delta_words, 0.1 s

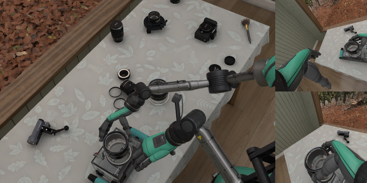R -146 1232 672, -4 66 -75, -99 5 10, 96, tips 13 -12 122, 20 105 124, 4 102 126, -13 98 122, -28 97 106. L 4 1002 485, 0 100 0, 98 0 18, 96, tips 15 12 123, 21 -106 124, 4 -106 125, -13 -107 122, -28 -104 102. Camera 1446, -4 81 59, 100 5 0

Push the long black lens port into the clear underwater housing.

R right 3 up 8 away 31 tipaway 0t501494497i500507497m500509497r500510499l500508495 L right 1 away 1
